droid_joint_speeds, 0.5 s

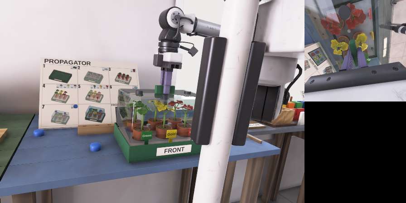R joints 39 111 -60 134 -54 95 -1, 468 170 199, -1 0 -100, -98 -22 1, 14. Torso joints 567. Base. Camera -192 327 301, 96 -17 -21, -16 -98 8

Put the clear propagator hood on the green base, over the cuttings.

[0.00, -0.02, -0.06, 0.04, -0.05, -0.04, 0.01, 1.00, 0.000, 0.000, 0.000, 0.000]
